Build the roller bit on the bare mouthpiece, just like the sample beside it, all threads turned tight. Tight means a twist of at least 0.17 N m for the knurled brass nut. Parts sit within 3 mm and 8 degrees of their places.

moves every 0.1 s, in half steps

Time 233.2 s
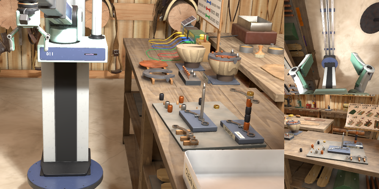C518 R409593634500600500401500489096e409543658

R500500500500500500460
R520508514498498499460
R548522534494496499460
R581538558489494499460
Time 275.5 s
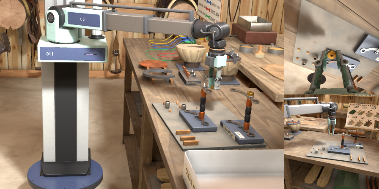C518 R579641716500600500567500426023e561588734

R455418399500366500500
R454424396500364500500
R450430395498362499500
R450436395498366499500
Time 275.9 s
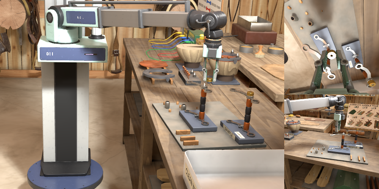C518 R571628699500600500600500496023e554576718

R457446404500378500500
R463460419500400500500
R476476447500436500500
R488488474500468500500
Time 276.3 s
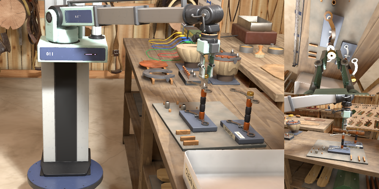C518 R566622686500600501589500546023e549569704

hold
hold
hold
R500516500
R500530500
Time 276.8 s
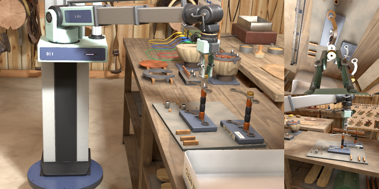C518 R565621686500600501587500550023e548569703

R500536500
R500532500
R500526500
R500524500
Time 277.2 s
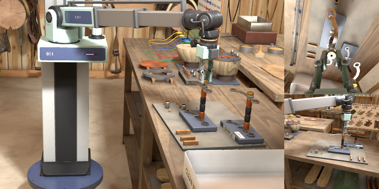C518 R565627686500600501587500550023e548574703

R500518500
hold
hold
R500504500500546500500
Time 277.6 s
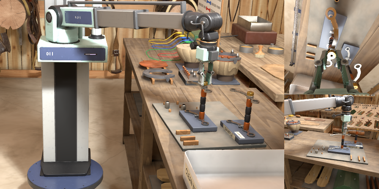C518 R565629686500600500587500550023e548575704

R500502500500592500500
R500502500500630500500
R500502500499640502500
R500502500499644502500
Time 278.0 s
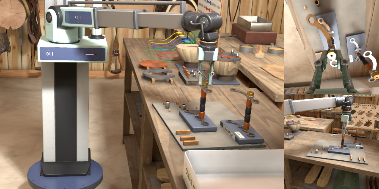C518 R565629686500600500600500491023e548575704

R500502500500644500500
R500500500500644500500
R500500500500644500500
R500500500500642500500
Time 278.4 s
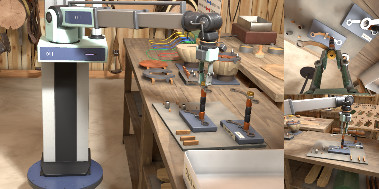C518 R565629686500600500560500420023e548575704

R500500500500642500500
R501500498500642500500
R501500498500644500500
R501500498500644500500
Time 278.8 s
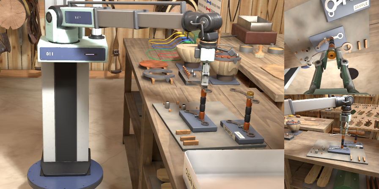C518 R565629686500600500481500402023e548575704

R501500498500644500500
R501500498500644500500
R501500498500644500500
R501500498500644500500
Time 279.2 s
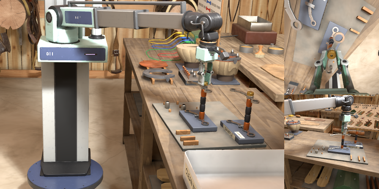C518 R565629686500600500414500448023e548575704

R501500498500642500500
R501500498500642500500
R501500498498642499500
R499500497498644499500
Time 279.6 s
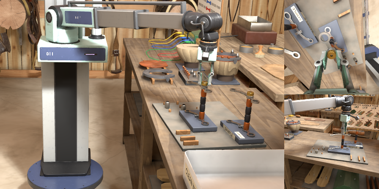C518 R565629686500600500404500528023e548575704

R499500497500644500500
R499500497500644500500
R499500497500644500500
R500500500500644500500
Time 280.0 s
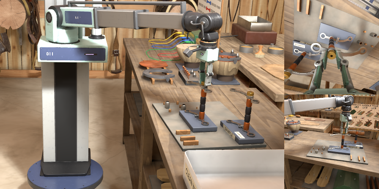C518 R565629686500600500457500590023e548575704

R500500500500642500500
R501500498500642500500
R501500498500636500500
R501500498500598500500
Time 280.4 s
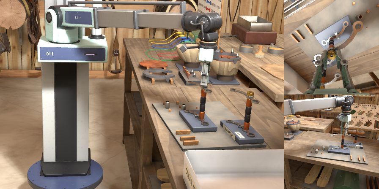C518 R565629686500600500537500593022e548575704

R501500498500552500510
hold
hold
hold
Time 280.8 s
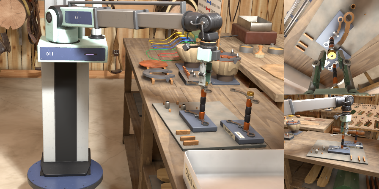C518 R565629685500600500557500582032e548575704

R499500502500492500500
R499500502500454500500
R500498500500408500500
R500498500500372500500
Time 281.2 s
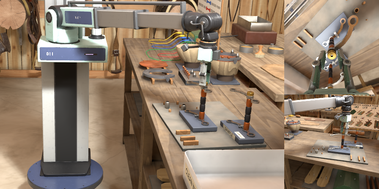C518 R565629686500600500538500592032e548575704

R500498500500358500500
R500500500500356500500
R500500500500356500500
R500500500500356500500
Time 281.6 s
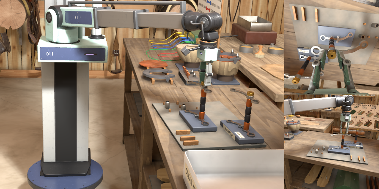C518 R565629686500600500458500591032e548575704

R500500500500356500500
R500500500500356500500
R500500500500354500500
R500500500500354500500
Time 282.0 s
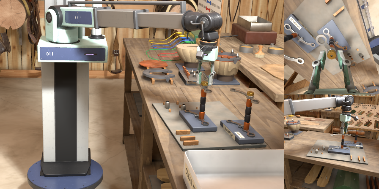C518 R565629686500600500408500539032e548575704

R500500500500354500500
R500500500500356500500
R500500500500356500500
R500500500500356500500
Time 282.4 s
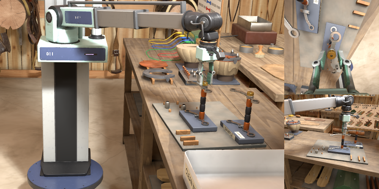C518 R565629686500600500415500447032e548575704

R500500500500356500500
R500500500500354500500
R500500500500354500500
R500500500500354500500
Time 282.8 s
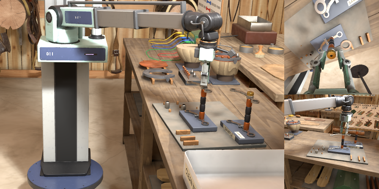C518 R565629686500600500483500401032e548575704

R500500500500356500500
R500500500500356500500
R500500500500356500500
R500500500500356500500
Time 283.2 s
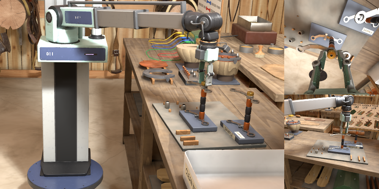C518 R565629686500600500563500422032e548575704

R500500500500354500500
R500500500500354500500
R500500500500362500500
R500500500500402500500
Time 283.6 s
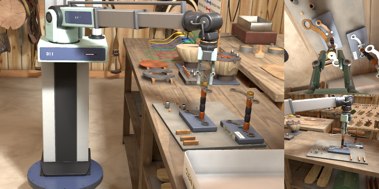C518 R565629686500600500599500485032e548575704

R500500500500448500467
hold
hold
hold
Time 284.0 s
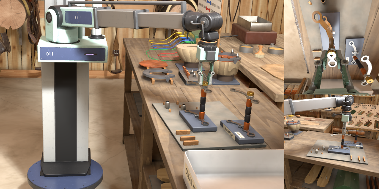C518 R565629686500600500598500518022e549575704

hold
hold
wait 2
R500502500500546500500
R500502500500594500500
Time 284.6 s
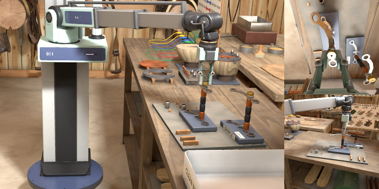C518 R565629686500600500600500506022e549575704

R500502500500632500500
R500502500500642500500
R500502500500644500500
R500502500500644500500
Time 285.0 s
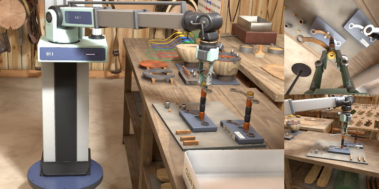C518 R565629686500600500572500431022e548575704

R500502500500646500500
R500502500500646500500
R500502500500646500500
R500502500500644500500
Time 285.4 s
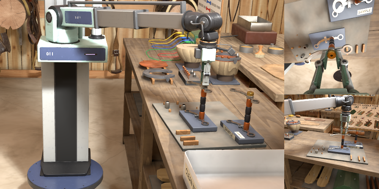C518 R565629686500600500496500400022e548575704

R501502498500644500500
R501502498500644500500
R501502498500646500500
R501502498500646500500
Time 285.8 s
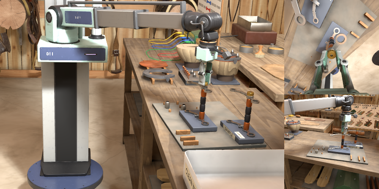C518 R565629686500600500423500437022e548575704

R501502498500646500500
R501502498500644500500
R501502498500644500500
R501502498500644500500
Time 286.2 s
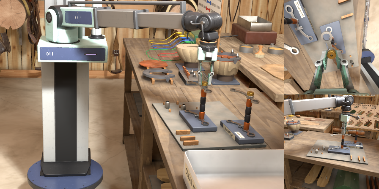C518 R565629686500600500401500516022e548575704

R499502497500646500500
R499502497500646500500
R499502497500646500500
R499502497500644500500
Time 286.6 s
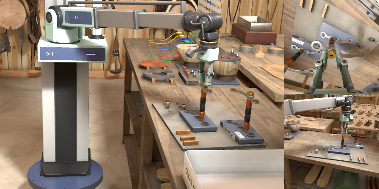C518 R565629686500600500446500584022e548575704

R498502499500644500500
R498502499500646500500
R498502499500646500500
R498502499500638500500
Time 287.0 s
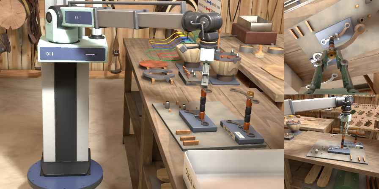C518 R565629686500600500528500596022e548575704

R498502499500598500500
R498502499500552500510
hold
hold
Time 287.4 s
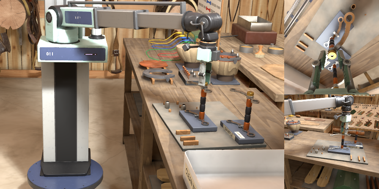C518 R565629685500600500557500582032e548575704

hold
R502498501500492500500
R502498501500454500500
R500500500500408500500
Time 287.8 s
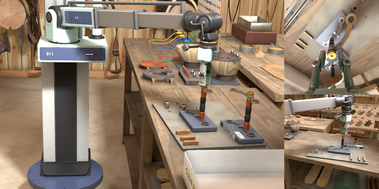C518 R565629686500600500546500589032e548575704

R500500500500374500500
R500500500500360500500
R500500500500356500500
R500500500500354500500
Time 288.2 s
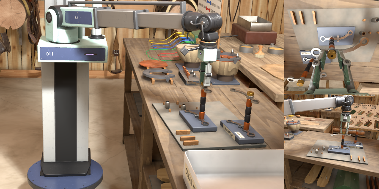C518 R565629686500600500468500595032e548575704

R500500500500354500500
R500500500500356500500
R500500500500356500500
R500500500500356500500
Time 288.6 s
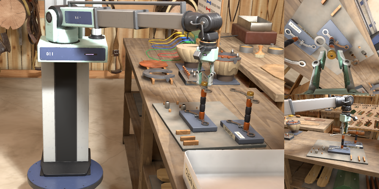C518 R565629686500600500408500539032e548575704

R500500500500354500500
R500500500500354500500
R500500500500354500500
R500500500500356500500
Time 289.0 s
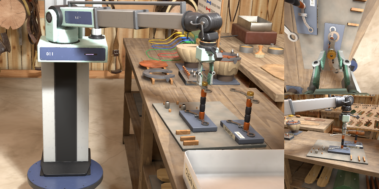C518 R565629686500600500410500456032e548575704

R500500500500356500500
R500500500500356500500
R500500500500354500500
R500500500500354500500
